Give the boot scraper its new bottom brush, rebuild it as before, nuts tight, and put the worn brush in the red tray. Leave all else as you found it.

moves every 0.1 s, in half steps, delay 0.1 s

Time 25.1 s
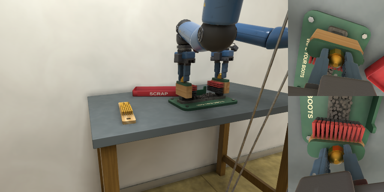C512 R596528477500600500426500568027e641482412 L546528461500600500439500579027e551482382

R503498499500390500500 L501500498500390500500
R502498501500396500500 L501500498500396500500
R502498501500430500500 L501500498500430500500
R502498501500466500510 L501500498500466500510
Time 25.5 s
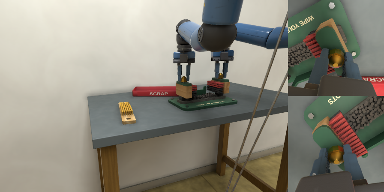C512 R597528477500600500400500503027e641482412 L546528461500600500402500520027e551482382

L501500498500488500500
R502498501500498500500
hold
hold
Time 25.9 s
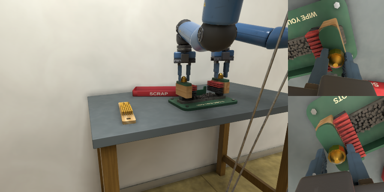C512 R597528478500600500400500498037e641482412 L546528460500600500401500515034e551482382

hold
hold
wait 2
R500500500500546500500 L500498500500546500500
R500500500500592500500 L500498500500592500500
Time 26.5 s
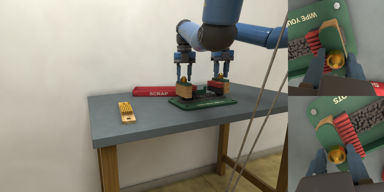C512 R597528477500600500400500503037e641482412 L546528460500600500402500520037e551482382

R500500500500608500500 L500498500500608500500
R501500498500610500500 L500500500500610500500
R501500498500610500500 L500500500500610500500
R500500500501610498500 L500500500500610500500
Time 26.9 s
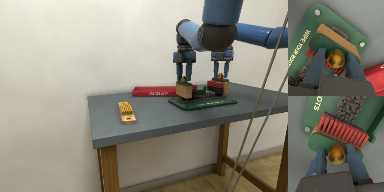C512 R597528477500600500434500575037e641482412 L546528461500600500448500585037e551482382

R500498500501610498500 L500500500500610500500
R498498499500610500500 L500500500500610500500
R500500500500610500500 L501500498500610500500
R500500500500608500500 L501498498500608500500
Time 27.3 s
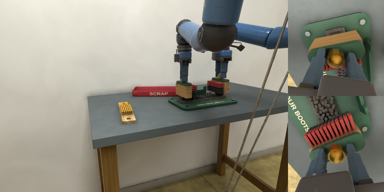C512 R597528477500600500511500599037e641482412 L546528461500600500528500596037e551482382

R500500500500608500500 L500498500500608500500
R500500500500610500500 L500500500500610500500
R500498500500610500500 L500500500500610500500
R500498500500610500500 L500500500500610500500
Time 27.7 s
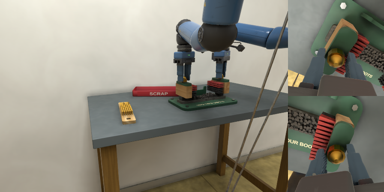C512 R597528477500600500581500558037e641482413 L546528460500600500590500544037e551482381

R501500498500610500500 L500498500500610500500
R501500498500610500500 L500498500499610502500
R500500500500610500500 L500500500499610502500
R500500500500610500500 L500500500500610500500
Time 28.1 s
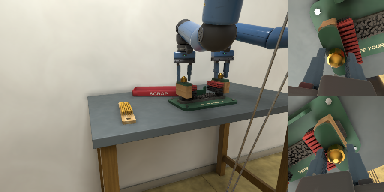C512 R597528477500600499599500489037e641482412 L546528461500600500596500472037e551482382

R500500500501610498500 L500500500500610500500
R500498500501610498500 L500500500500610500500
R500498500502608501500 L501500498500608500500
R500500500502608501500 L501498498500608500500
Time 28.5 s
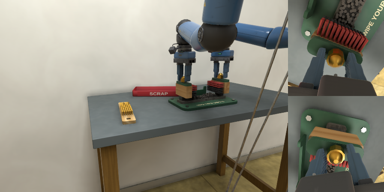C512 R597528477501600500550499413037e641482412 L546528461500600500534500406037e551482382

R501500498500610500500 L500500500500610500500
R500498500500610500500 L500500500500610500500
R500500500500610500500 L500500500500610500500
R500500500500604500479 L500498500500602500479
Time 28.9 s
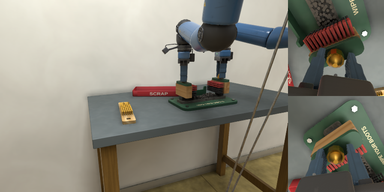C512 R597528477500600500469500405037e641482412 L546528460500600500453500412037e550482382

R500500500500570500500 L500498500500570500500
R500498500500532500500 L500500500500534500500
R500498500500512500500 L500500500500512500500
hold
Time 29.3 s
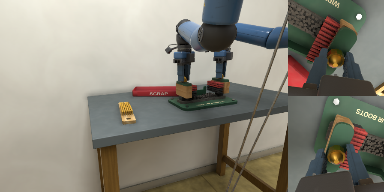C512 R597528477500600500431500427031e641482413 L546528461500600500420500441027e551482382

hold
hold
hold
R501500498500452500500 L501500498500454500500
R501500498500406500500 L501500498500406500500
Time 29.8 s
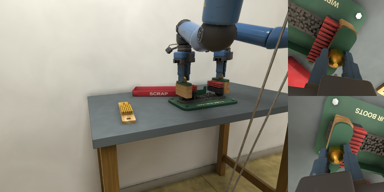C512 R597528477500600500434500425027e641482412 L546528461500600500422500437027e551482382

R501500498500392500500 L501498498500392500500
R501500498500392500500 L501498498500392500500
R501498498500390500500 L501498498500390500500
R501498498500390500500 L501498498500390500500
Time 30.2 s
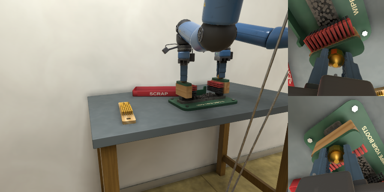C512 R597528478500600500510500401027e641482412 L546528461500600500493500400027e551482382

R499498497500390500500 L501498498500390500500
R499498497500390500500 L501498498500390500500
R501498498500390500500 L501498498500390500500
R501498498500390500500 L501498498500390500500
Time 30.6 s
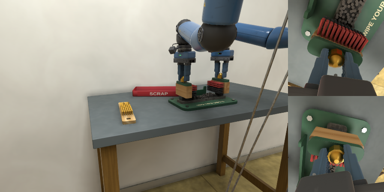C512 R597528478500600500581500441027e641482412 L546528461500600500569500428027e551482382

R501498498498390499500 L501496498500390500500
R501496496498390499500 L501496498500390500500
R501496496500390500500 L501496498500390500500
R501496496498390499500 L501496498500390500500
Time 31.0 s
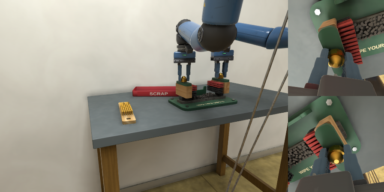C512 R597528478500600500598500520027e641482412 L546528461500600500600500503027e551482382

R501496496498390499500 L501496498500390500500
R501496496500390500500 L501496498500390500500
R501496496498390499500 L501496498500390500500
R501496496498390499500 L501494498500390500500
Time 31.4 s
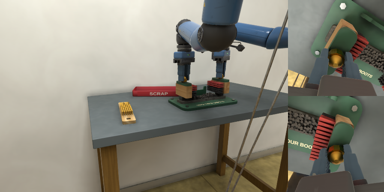C512 R596528478500600500550500586027e641482412 L546527461500600500565500576027e551482382

R503496497500390500500 L501494498500390500500
R503494499500390500500 L501494498500390500500
R503494499500392500500 L501494498500390500500
R503494499500392500500 L501494498500390500500
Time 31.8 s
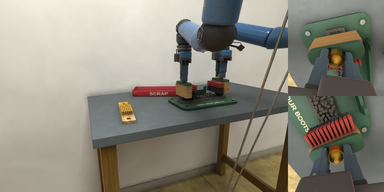C512 R596528478500600500479500598027e641482412 L546527461500600500497500600027e551482382

R503494499500390500500 L501494498500392500500
R503494499500390500500 L501494498500392500500
R503494499500390500500 L501494498500390500500
R503494499500396500500 L501492498500396500500
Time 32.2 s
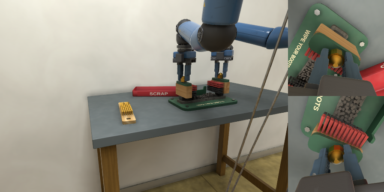C512 R597527477500600500409500541027e641482412 L546527461500600500418500557027e551482382

R503494499500430500500 L501492498500430500500
R501494498500468500500 L501492498500466500500
R501494498500488500500
L501492498500496500500
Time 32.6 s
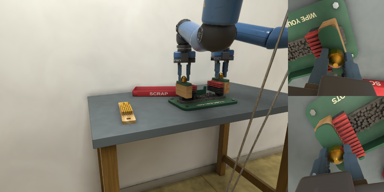C512 R597527477500600500400500499027e641482412 L546527461500600500401500516027e551482382

hold
hold
R500494500500500500510 L501492498500502500510
hold
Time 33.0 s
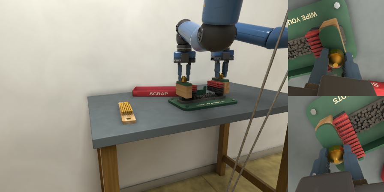C512 R597527477500600500400500498027e641482412 L546527461500600500401500515027e551482382

hold
hold
L501496498500500500500
hold
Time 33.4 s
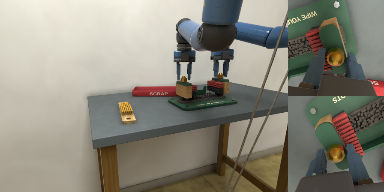C512 R596527478500600500400500497037e641482413 L546526461500600500401500515037e551482382

R503500499500508500500 L501502498500506500500
R503500499500546500500 L501502498500546500500
R500500500500588500500 L501500498500588500500
R500500500500606500500 L500500500500606500500
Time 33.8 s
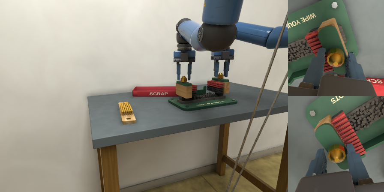C512 R597527477500600500402500522037e641482412 L546527461500600500408500539037e551482382

R500500500500610500500 L500500500500608500500
R501500498500610500500 L500500500500610500500
R500500500500610500500 L500500500500610500500
R500500500498610499500 L500500500500610500500
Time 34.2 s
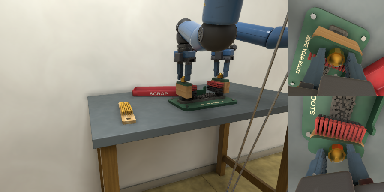C512 R597527477500600500442500581037e641482412 L546527461500600500457500590037e551482382

R500500500498610499500 L500500500500610500500
R500500500500610500500 L500500500500610500500
R500498500500610500500 L500498500500610500500
R501498498500608500500 L501498498500610500500
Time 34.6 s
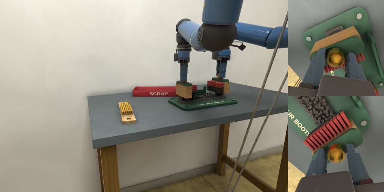C512 R597527478500600500532500595037e641482413 L546527461500600500548500588037e550482382

R500500500500608500500 L501500498500608500500
R500502500500610500500 L500500500500608500500
R500500500500610500500 L500500500500610500500
R501500498500610500500 L500500500500610500500
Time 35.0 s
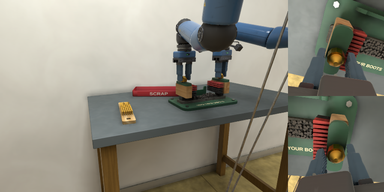C512 R597527477500600500592500540037e641482412 L546527461500600500597500524037e550482382

R500500500500610500500 L500500500500610500500
R500500500500610500500 L500500500502610501500
R500498500500608500500 L501500498502610501500
R500500500500610500500 L501500498499610502500
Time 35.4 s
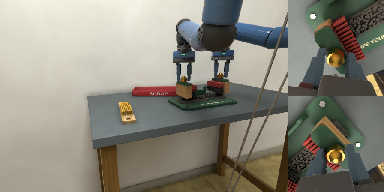C512 R597527477500600500595500469037e641482412 L546527461500600500588500453037e550482382

R500500500500610500500 L500500500499608502500
R500500500500610500500 L500500500500608500500
R500500500500608500500 L500500500500610500500
R498500499500608500500 L500500500500610500500
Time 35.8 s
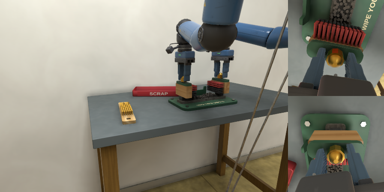C512 R597527478500600500530500405037e641482412 L546527460500600500514500401037e551482382

R501500498500610500500 L500500500500610500500
R501500498500610500500 L500500500500610500500
R500500500500602500479 L500500500500602500478
R500498500501570498500 L500500500500570500500
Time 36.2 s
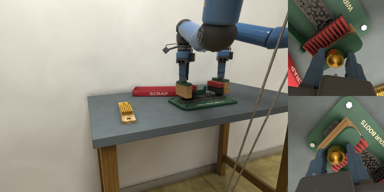C512 R597528477500600500451500413037e641482412 L546528460500600500436500423037e551482382

R500498500501534498500 L500498500500534500500
R500500500500512500500 L500498500500512500500
hold
hold
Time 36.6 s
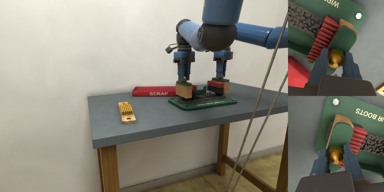C512 R597528477501600500431500428027e641482412 L546527461500600500419500441027e551482382

hold
hold
R500500500500454500500 L500500500500454500500
R500500500500408500500 L500500500500406500500
R500500500499392502500 L500498500500392500500
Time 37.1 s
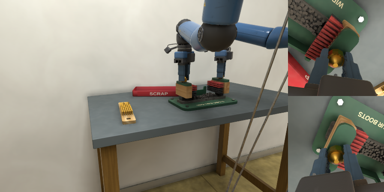C512 R597527477501600500450500413027e641482412 L546527461500600500436500423027e551482382

R498498499499390502500 L500498500500392500500
R499498497500390500500 L501498498500390500500
R499498497500390500500 L501498498500390500500
R499498497498390499500 L501498498500390500500
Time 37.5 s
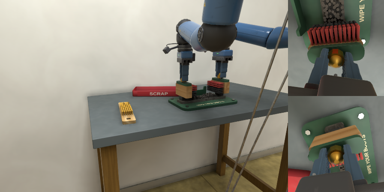C512 R597527478500600500540500409027e641482412 L546527461500600500524500403027e551482382

R499498497498390499500 L501498498500390500500
R499498497498390499500 L501498498500390500500
R499498497498390499500 L501496498500390500500
R499496496498390499500 L501496498500390500500
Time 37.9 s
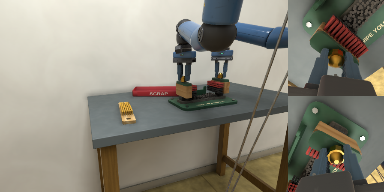C512 R597527478500600500595500469027e641482412 L546527461500600500588500453027e551482382

R501496496498390499500 L501496498500390500500
R501496496498390499500 L501496498500392500500
R501496496498392499500 L501496498500392500500
R501496496498392499500 L501496498500390500500
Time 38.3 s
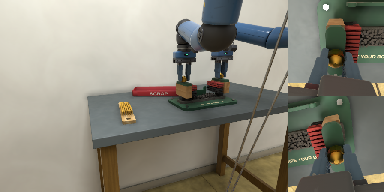C512 R596527478500600500587500549027e641482412 L546527461500600500594500534027e551482382

R501496496498390499500 L501496498500390500500
R501496496501390498500 L501496498500390500500
R503496497501390498500 L501494498500390500500
R503494497499390497500 L501494498500390500500
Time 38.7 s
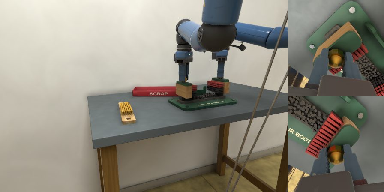C512 R596527478500600500532500595027e641482412 L546527461500600500547500588027e551482382

R503494497501390498500 L501494498500390500500
R503494499500390500500 L501494498500390500500
R503494499500390500500 L501494498500390500500
R503494499500390500500 L501494498500390500500
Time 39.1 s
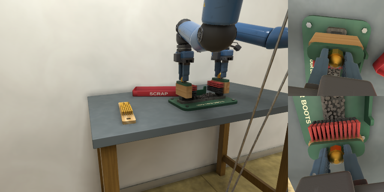C512 R596527477500600500442500581027e641482412 L546527461500600500457500590027e551482382

R503494499500390500500 L501494498500390500500
R503494499500392500500 L503492499500390500500
R503492499500398500500 L503492499500396500500
R502492501500430500500 L501492498500430500500
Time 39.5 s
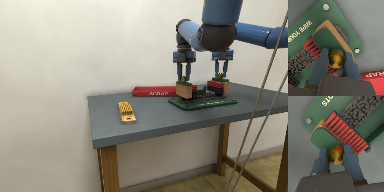C512 R597527477500600500401500513027e641482412 L546527461500600500405500530027e551482382

R502494501500466500500 L501492498500468500500
R500494500500488500500 L501492498500488500500
hold
hold
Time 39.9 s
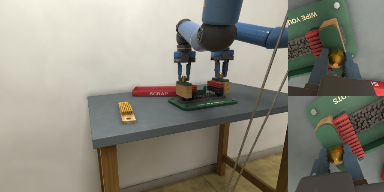C512 R597527477500600500400500498027e641482412 L546527461500600500401500515027e551482382

R502494501500500500510 L501492498500500500510
hold
hold
R501496498
hold
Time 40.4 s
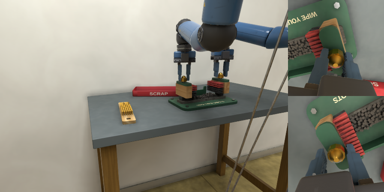C512 R597526478500600500400500497037e641482413 L546527461500600500401500515029e551482382

L501498498
R501500498500508500500 L501502498500508500500
R500500500500548500500 L500502500500548500500
R500500500500588500500 L500502500500588500500
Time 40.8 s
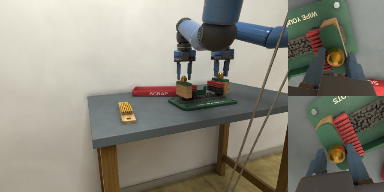C512 R597527477500600500400500505037e641482413 L546526461500600500402500522037e551482382

R500500500500606500500 L501500498500606500500
R500500500500608500500 L501500498500608500500
R500500500501608498500 L501500498500608500500
R500498500501610498500 L500500500500610500500
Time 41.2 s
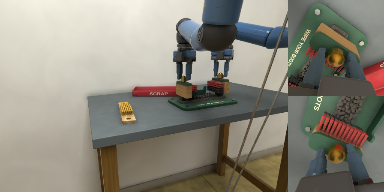C512 R597527477500600500433500575037e641482413 L546526460500600500447500585037e551482382

R500498500500610500500 L500500500500610500500
R500500500500610500500 L500500500500610500500
R501500498500610500500 L500500500499610502500
R501500498500610500500 L500500500499610502500
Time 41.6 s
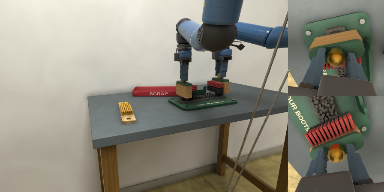C512 R597527478500600500511500599037e641482413 L546527460500600500528500596037e551482382

R501500498500610500500 L500500500500610500500
R500500500500610500500 L500500500500610500500
R500500500500610500500 L500500500500610500500
R500500500500608500500 L500500500500608500500
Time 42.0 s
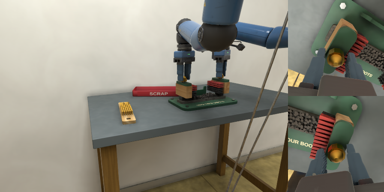C512 R597527477500600500581500558037e641482413 L546527461500600500590500543037e551482382

R500500500500608500500 L500500500500608500500
R500500500500610500500 L501498498500610500500
R500500500500610500500 L501498498500610500500
R500500500500610500500 L500500500500610500500
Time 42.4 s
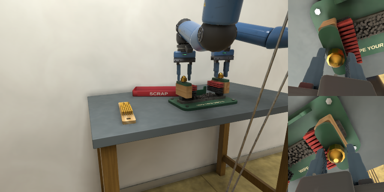C512 R597527477500600499598500479037e641482413 L546527460500600500593500462037e550482382

R500500500500610500500 L500500500499610502500
R500500500501610498500 L500500500499608502500
R500500500501610498500 L500500500500610500500
R500498500502608501500 L500500500500610500500
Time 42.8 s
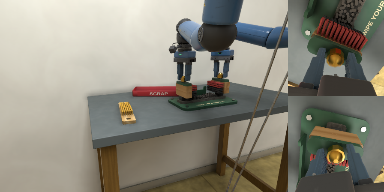C512 R597527477501600499549499413037e641482413 L546527460500600500534500406037e551482382

R500498500502608501500 L500500500500608500500
R501500498500610500500 L501500498500610500500
R501500498500610500500 L500500500500610500500
R500500500500602500479 L500500500500602500479
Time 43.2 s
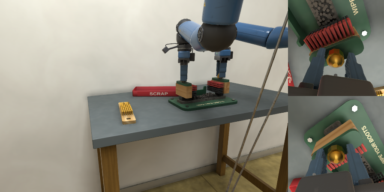C512 R597527477500600500469500405037e641482412 L546527460500600500453500412037e551482382

R500500500500570500500 L500500500500570500500
R500500500500534500500 L500500500500534500500
R500500500500512500500 L500500500500512500500
hold
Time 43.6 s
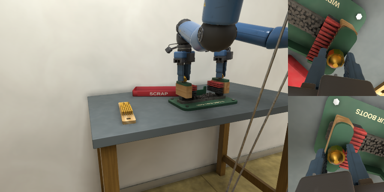C512 R597527477500600500431500428027e641482412 L546527461500600500420500440027e551482382

hold
hold
hold
R500498500500454500500 L501498498500454500500
R500498500500408500500 L501498498500408500500
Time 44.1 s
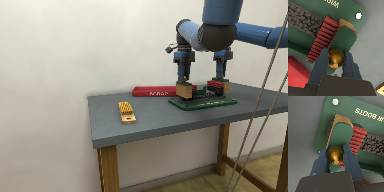C512 R597527477500600500434500425027e641482413 L546527461500600500422500437027e551482382

R500498500500392500500 L501498498500392500500
R501498498500390500500 L500498500500390500500
R501498498500390500500 L500498500500390500500
R501498498500390500500 L500496500500390500500
